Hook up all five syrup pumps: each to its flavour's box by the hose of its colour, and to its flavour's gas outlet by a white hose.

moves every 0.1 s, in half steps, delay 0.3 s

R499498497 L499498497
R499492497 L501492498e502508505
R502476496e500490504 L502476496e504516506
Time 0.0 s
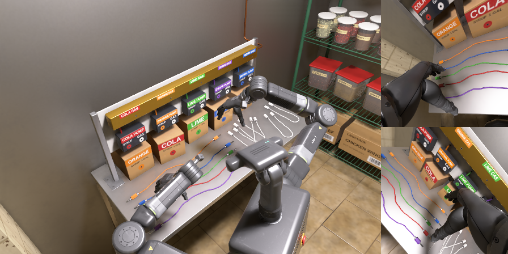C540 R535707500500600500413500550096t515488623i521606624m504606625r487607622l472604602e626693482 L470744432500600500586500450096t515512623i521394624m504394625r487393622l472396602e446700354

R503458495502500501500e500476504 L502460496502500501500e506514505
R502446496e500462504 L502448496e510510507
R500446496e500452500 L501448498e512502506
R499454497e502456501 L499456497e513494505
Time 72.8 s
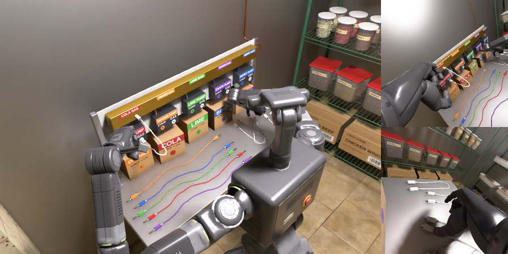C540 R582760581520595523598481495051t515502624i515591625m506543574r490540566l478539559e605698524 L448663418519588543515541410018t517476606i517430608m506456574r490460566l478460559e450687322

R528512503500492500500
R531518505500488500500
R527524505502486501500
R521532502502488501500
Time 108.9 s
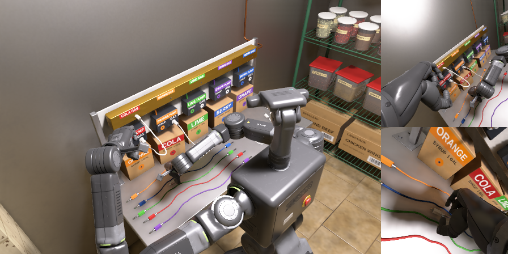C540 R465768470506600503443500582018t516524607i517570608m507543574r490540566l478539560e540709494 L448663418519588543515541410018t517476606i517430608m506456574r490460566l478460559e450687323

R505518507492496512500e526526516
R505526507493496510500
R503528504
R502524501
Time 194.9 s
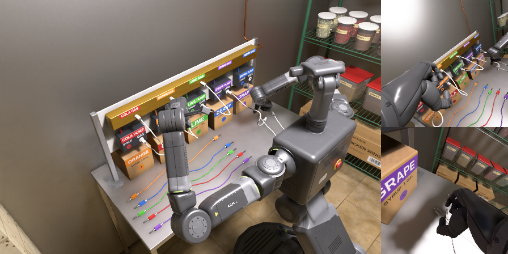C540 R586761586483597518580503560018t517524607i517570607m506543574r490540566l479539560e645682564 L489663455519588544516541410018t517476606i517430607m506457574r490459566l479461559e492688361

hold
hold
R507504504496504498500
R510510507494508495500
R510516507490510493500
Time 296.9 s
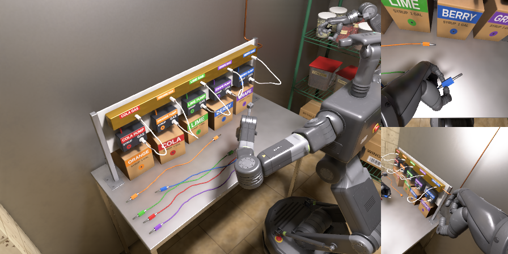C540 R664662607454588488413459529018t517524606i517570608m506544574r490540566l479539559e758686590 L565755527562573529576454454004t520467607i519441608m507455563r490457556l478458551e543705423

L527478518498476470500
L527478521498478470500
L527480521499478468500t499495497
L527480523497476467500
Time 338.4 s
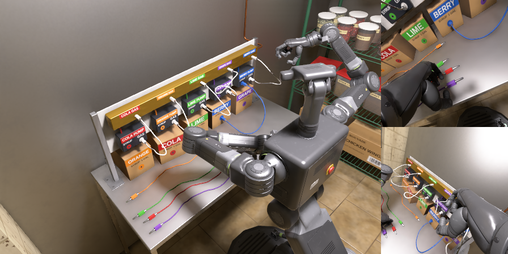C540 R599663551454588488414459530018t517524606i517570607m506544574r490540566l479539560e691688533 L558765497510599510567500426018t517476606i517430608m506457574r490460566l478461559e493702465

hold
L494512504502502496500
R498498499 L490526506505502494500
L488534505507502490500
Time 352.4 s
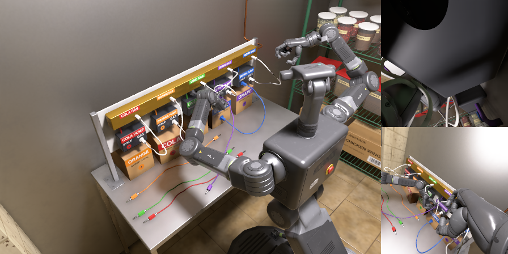C540 R598663551454588488414459530018t517524606i517570607m506544574r490540566l479539560e691688533 L533723573557505582501400506001t516463604i518440608m507455563r489457556l478458551e492714460

Le488430496
Le494434499
Le501438503
Le504438500
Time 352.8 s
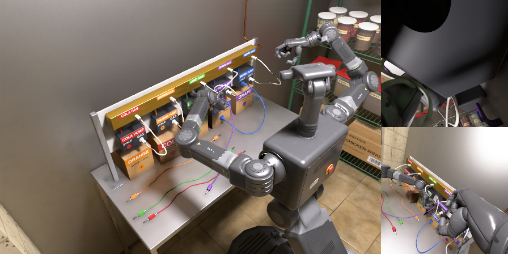C540 R598663551454588488414459530018t517524606i517570607m506544574r490540566l479539560e691688533 L533723573557505582501400506001t516463604i518440608m507455563r489457556l478458551e487701459

Le509442505
Le511450505
Lt505477485e512454506
L500498496t504483491i504520487m500501503r500501502l500501501
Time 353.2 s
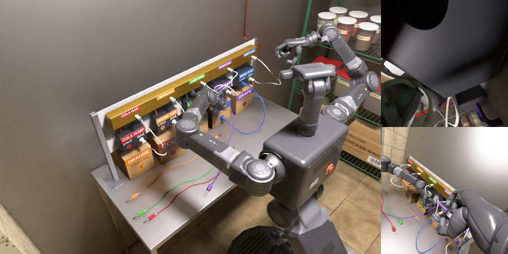C540 R598663551454588488414459530018t517524606i517570607m506544574r490540566l479539560e691687533 L533723573557505582501400506001t516463604i518440608m507455563r489457556l478458551e487688459

L499498497t502500499i501504496m500501506r500501503l501501503
Lt501510502i499492499m500502508r501502508l501502507
Lt501512502i498490499m499501508r500501505l501501504
L497498492t501512502i499490500m499500506
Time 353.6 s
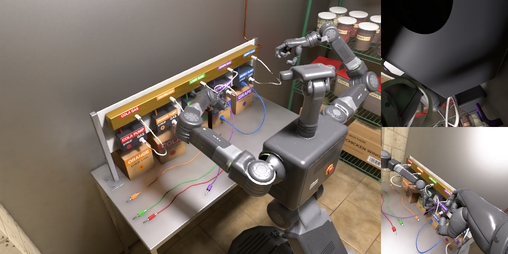C540 R598663551454588488414459530018t517524606i517570607m506544574r490540566l479539560e691688534 L533723573558505582501400506001t516464604i518440608m507455563r490457556l478458551e489680460

L497498485t500505500i499496500r500500502l500500502
L496496473t500501500
L496496464i500501500r500500502
L499496459501500498500r500500502l500500501e483480476
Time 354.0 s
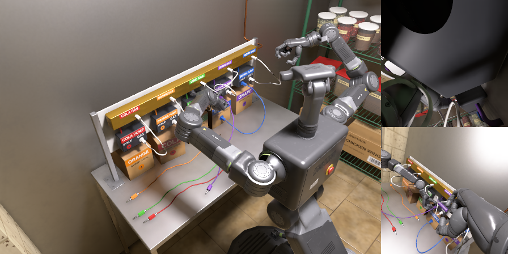C540 R598663551454588488414459530018t517524606i517570607m506544574r490540566l479539560e691688534 L532724572558505582501400506019t517477607i517429607m506457574r490459562l479460556e489680460

L505496455e487474477
L516496456r500501501
L523498460l501501501
L526496462
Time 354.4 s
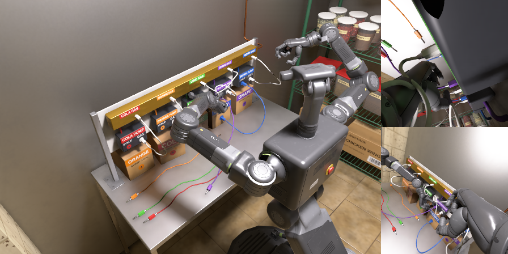C540 R598663551454588488414459530018t517524606i517570607m506544574r490540566l479539560e691688534 L532723565557505582500400506018t517477607i517430607m506457574r490459565l478460559e485677455

L526494462
L531494453e511450488
L532492447
L535490441
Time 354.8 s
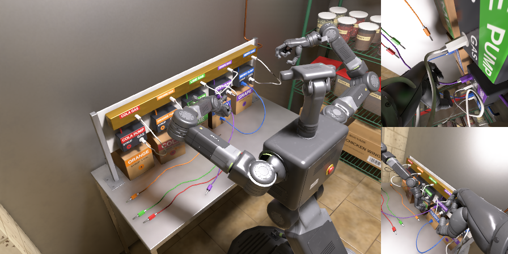C540 R598663551454588488414459530018t517524606i517570607m506544574r490540566l479539560e691688533 L537723557557505582500400506018t517477607i517430607m506457574r490460566l479461560e484670451

L533488440
L531484440
R496498495 L529484439
R486502484499502497500 L527480435
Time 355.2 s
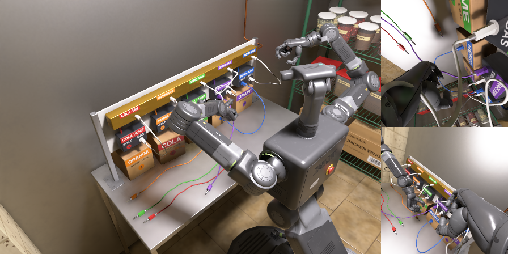C540 R598663551454588488414459530018t517524606i517570607m506544574r490540566l479539560e691688533 L544721547557505582500400505018t517477607i517430607m506457574r490460566l479461560e486659447

R471510469497502492500 L524476431499502502500
R453522451497504489500 L518472426502504505500
R438530437497504489500 L513468423503508511500
R433538429497504489500 L505460420507512517500
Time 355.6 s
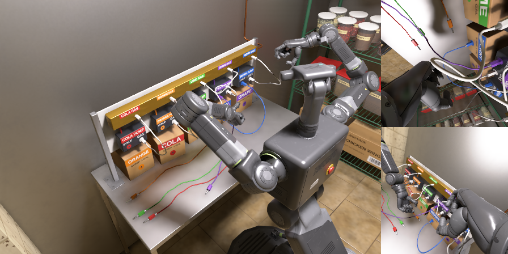C540 R597664549455589488413460531018t517524606i517570607m506544574r490540566l479539560e691687534 L550718534557505582501400506018t517477607i517430607m506457574r490460566l479461560e492646442

R429544428497504489500 L498452416509516522500
R429550428496504491500 L488448415511518526500
R429554428496502491500 L480446417512520529500e494480385
R433554429497502492500e442478533 L472448427511520531500e483500384
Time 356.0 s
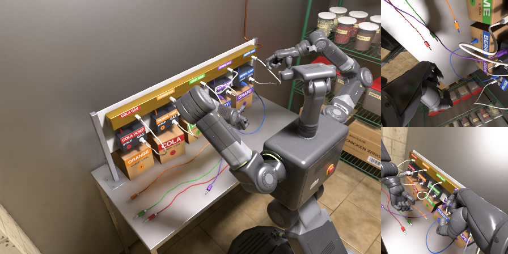C540 R584671536462592487411468534018t517524606i517570607m506544574r490540566l479539560e685685539 L552711517562508578510401502018t517477607i517430607m506457574r490460566l479461560e497633430

R433556429497504492500e433474535 L469448433511520531500
R432558431497504492500e420474538 L461450440513520531500
R433560434496504494500e407476536 L459452445511522531500e448564399
R435564435496504494500e396478532 L458454451511522531500e440586415
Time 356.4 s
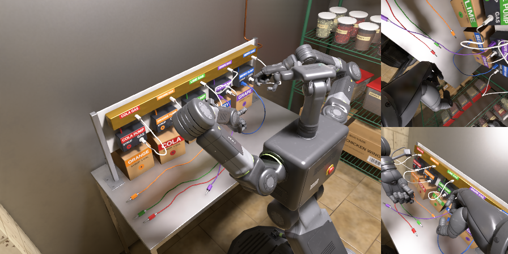C540 R572681523467593485410474536018t517524606i517570607m506544574r490540566l479539560e674682546 L549702502569514571528404493018t517477607i517430607m506457574r490460566l479461560e496628407

R435564435497502492500e387482527 L453456456511520531500e447592428
R436566436497502492500e377486520 L451456459513520531500e457588440
R440568438496504494500e375494512 L453460460513520531500e467582451
R442568438496504494500e373502502 L454462463513520531500e475572460
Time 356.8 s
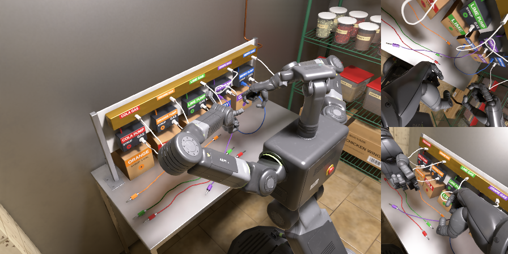C540 R557696507473595484410481539018t517524606i517570607m506544574r490540566l479539560e655676553 L541691488575526561548415477018t517477607i517430607m506457574r490460566l479461560e487640385

R442570438496502494500e370510494 L453462465513520531500e482568466
R441572440496502494500 L452462466511520531500e488556471
R444574442496504494500 L452464466511520531500
R446574443498504495500 L455466470511520531500
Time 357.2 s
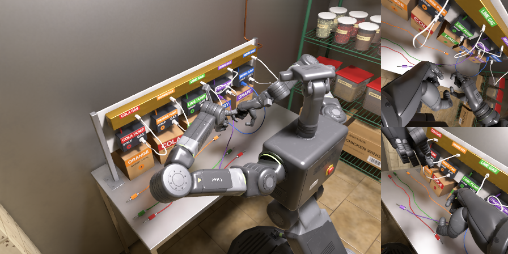C540 R544711494478596483410487541018t517524606i517570607m506544574r490540566l479539560e629675556 L531683480576538553562431462018t517477607i517430607m506457574r490460566l479461560e479658374

R448576444498502495500 L457468471513520531500
R449578447498502495500 L456470473513520531500
R451578448498502495500e417546460 L456472473513520531500
R453578451498502495500e426546455 L456474475511520531500
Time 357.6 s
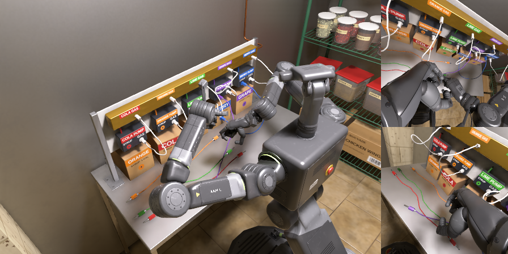C540 R532727481482597481410492543018t517524606i517570607m506544574r490540566l479539560e603680551 L520677472573551546568450447018t517477607i517430607m506457574r490460566l479461560e478668368

R455578452497502496500e434548453 L456474475511520531500
R459576457497502496500 L456474475511520531500
R464574461497502496500 L456476477513520531500
R469570468499502497500 L457480478513520531500
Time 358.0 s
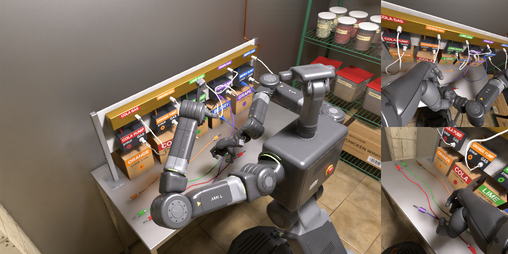C540 R522744470486597480411497544018t517524606i517570607m506544574r490540566l479539560e585690542 L510672466566563541569470434018t517477607i517430607m506457574r490460566l479461560e479673363

R475564474498502499500e481572468 L459482479513520531500
R483552480e495582475 L459482479513520531500
R492540489e505574482 L458482481510520532500
R496522498e504540488 L461484480510520532500
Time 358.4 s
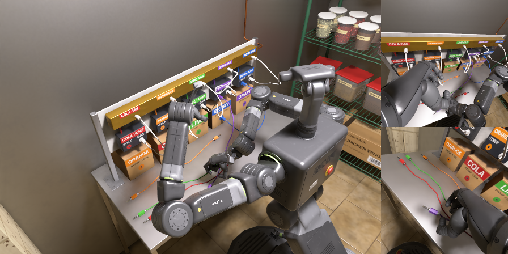C540 R514759462489597479411499546018t517524606i517570607m506544574r490540566l479539560e575701534 L500668461557573538562492422018t517477607i517430607m506457574r490460566l479461560e479677360

Re501516494 L463486481513520531500
R502498501 L464488482513520531500
L464490483513520531500
L469492486511520531500
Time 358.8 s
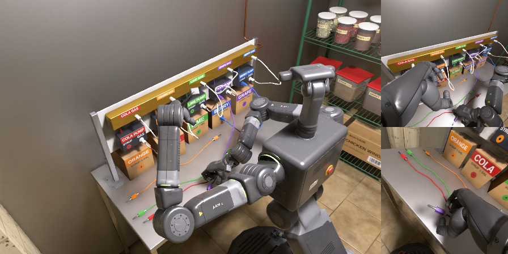C540 R512767460489597478411500546018t517524606i517570607m506544574r490540566l479539560e575715530 L490665456545581537550512414018t517477607i517430607m506457574r490460566l479461560e480680358

L472494488511520531500
L479496489511518531500
L484496492510516528500
L491496495508512520500
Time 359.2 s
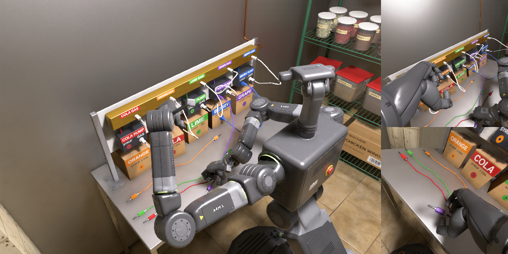C540 R512767460489597478411500546018t517524606i517570607m506544574r490540566l479539560e575715530 L483663453533586539535528410018t517477607i517430607m506457574r490460566l479461560e481683357

L498496499504508513500
L502498501
L502498501501502503500
hold
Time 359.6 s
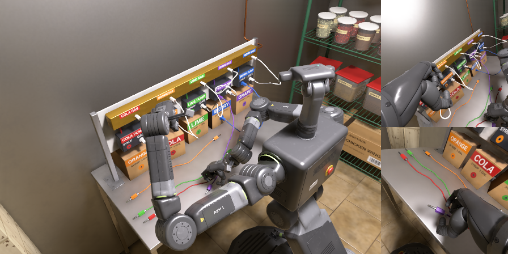C540 R512767460488597478411500546018t517524606i517570607m506544574r490540566l479539560e575715530 L478663451521588542518539410018t517477607i517430607m506457574r490460566l479461560e481686356

hold
hold
hold
L504500502
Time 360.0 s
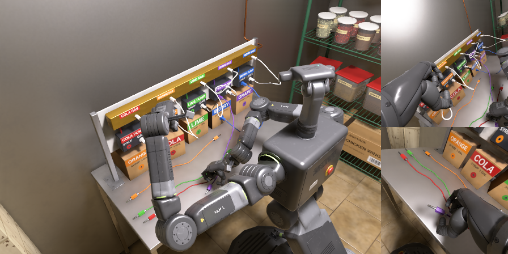C540 R512767460489597478411500546018t517524606i517570607m506544574r490540566l479539560e575715530 L478663451519588543514541410018t517477607i517430607m506457574r490460566l479461560e482686355

R504500505 L504500505
L504498505
L504498505
R502498501
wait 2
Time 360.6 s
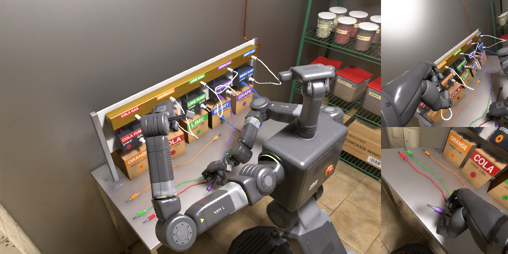C540 R512767460488597478411500546018t517524606i517570607m506544574r490540566l479539560e576715531 L478663451520588543514541410018t517477607i517430607m506457574r490460566l479461560e482686355

R494506508501502498500e503518495
R484516514503502499500e507536490
R485530512503502499500e512552486
R490538506e514556482
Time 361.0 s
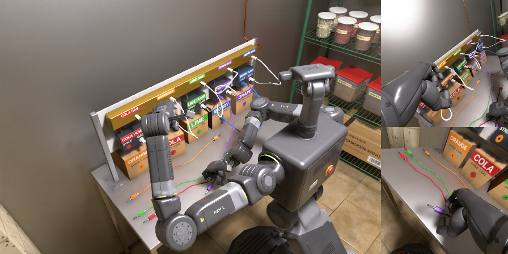C540 R512767460489597479411500546018t517524606i517570607m506544574r490540566l479539560e576715531 L479663451519588543514541410018t517477607i517430607m506457574r490460566l479461560e481686355

R496536503e513548484
R500524500500502500500e509534487
R500512500e503518490
R501502498500500500500
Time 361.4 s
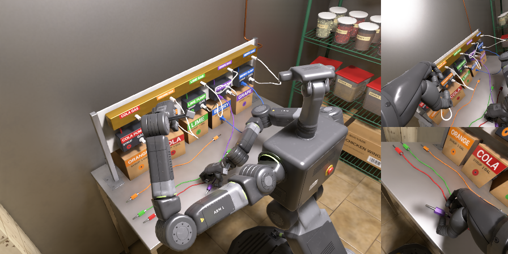C540 R509774462490597480412500547018t517524606i517570607m506544574r490540566l479539560e578725528 L479663451520588543514541410018t517477607i517430607m506457574r490460566l479461560e482686355

hold
R502498501
hold
Rt500505500i500495500
hold
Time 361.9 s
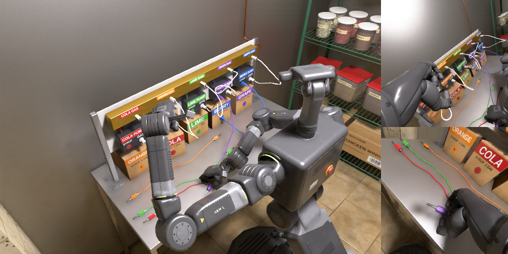C540 R509776462490597480412500547018t517524606i517570607m506544574r490540566l479539560e580729527 L479663451520588543514541410018t517477607i517430607m506457574r490460566l479461560e482686355

Ri500495500
Ri500495500
Rt500501500i500495500
Rt501502500i501495500
Rt501503500i501495500
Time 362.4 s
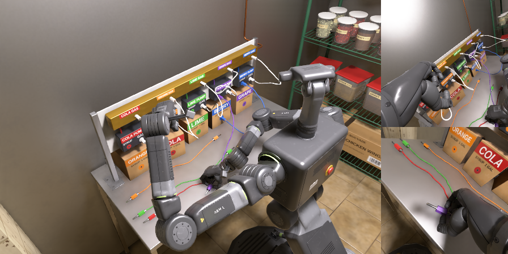C540 R509776462490597480412500547011t517528606i518565608m507544574r490540566l479539560e580729527 L479663451520588543514541410018t517477607i517430607m506457574r490460566l479461560e482686355

Rt500504500i500495500
Rt500504500i501495500
Rt500501499i500498499
Rt500503498i501496497m500500498r500500498l500500499
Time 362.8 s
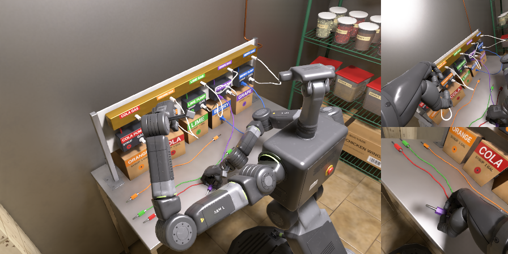C540 R509776462490597480412500547006t518531606i518559608m507544574r490540566l479539560e580729527 L479663451520588543514541410018t517477607i517430607m506457574r490460566l479461560e482686355

Rt500505497i501494496m500500497r500500497l500500497
Rm500500497
Ri501493496m500500497r500500497l501500497
Rm500500497r500500497
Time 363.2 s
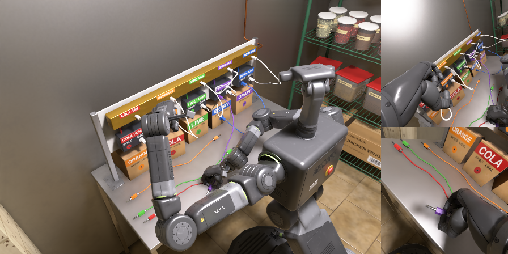C540 R509776462490597480412500547005t518532607i518559608m507544573r490540565l479539559e580729527 L479663451519588543514541410018t517477607i517430607m506457574r490460566l479461560e482686355

Rm500500497l501501498e505514496
R502502501499500502500m500500497r500500497l500500498
R502502501497500501500e511524492
R502502501497500501500t500505497m500500497r500501497l500500498e510520494
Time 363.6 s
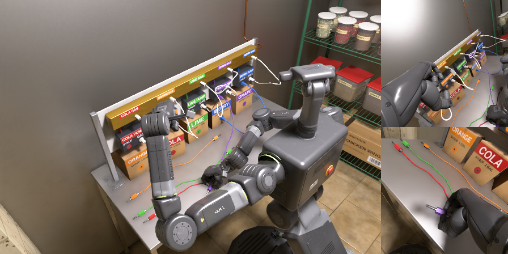C540 R509776462490597480412500547005t518532607i518559608m507544569r490540561l479540555e580729527 L479663451519588543514541410018t517477607i517430607m506457574r490460566l479461560e482686355

Re505512496
Rm500500497l500501498
Rm500501498r500501499
hold
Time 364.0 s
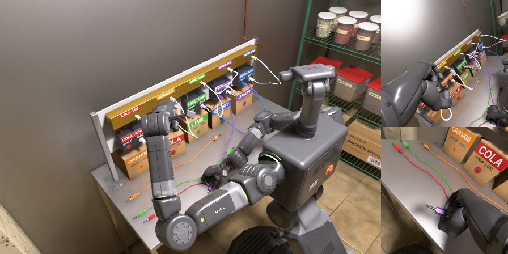C540 R509776462489597479412500548005t518532607i518559608m507544566r490540559l479540553e582733526 L479663451519588543514541410018t517477607i517430607m506457574r490460566l479461560e482686355

Rt500507496i501492496r499501499l500501499
Rt501512493i503487493r499501500l500501500
Rt501514492i503485491r500501500
Rt501515491i502484490r500501499
Rt501516491i499484490
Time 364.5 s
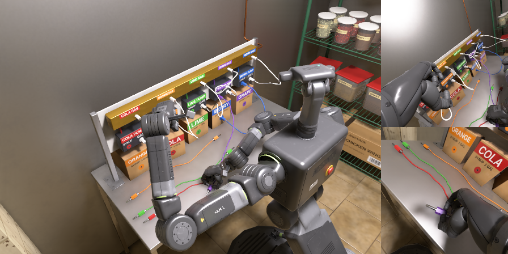C540 R509776462489597479412500548005t518532607i518559608m507545563r490542557l478541551e582733526 L479663451519588543514541410018t517477607i517430607m506457574r490460566l479461560e481686355

R501502503
hold
L501498503
hold
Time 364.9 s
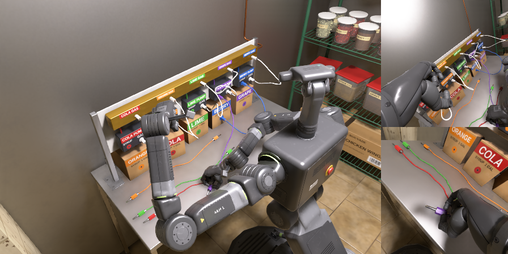C540 R509776462489597479412500548005t517532607i519559608m507545563r490543556l478542551e582733526 L479663451519588543514541410018t517477607i517430607m506457574r490460566l479461560e481686355

hold
hold
hold
hold
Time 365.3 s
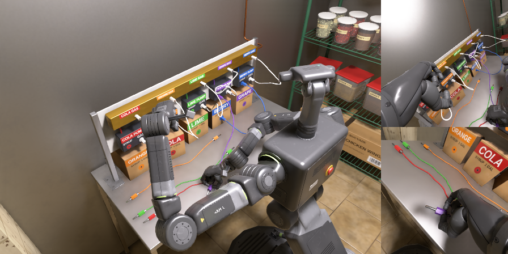C540 R509776462489597479412500548005t517532607i519559608m507545563r490543556l478542551e582733526 L479663451519588543514541410018t517477607i517430607m506457574r490460566l479461560e481686356

hold
hold
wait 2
R504482505
R508462506
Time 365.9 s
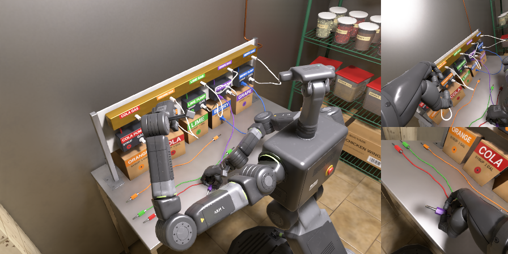C540 R509776462489597479412500548005t517532607i519559608m507545563r490543556l478542551e582733526 L479663451519588543514541410018t517477607i517430607m506457574r490460566l479461560e481686356

R512444511
R517438515
R522434523498504499500e502470521
R529436526495508497500t503516490i502484491l500500499e506470523
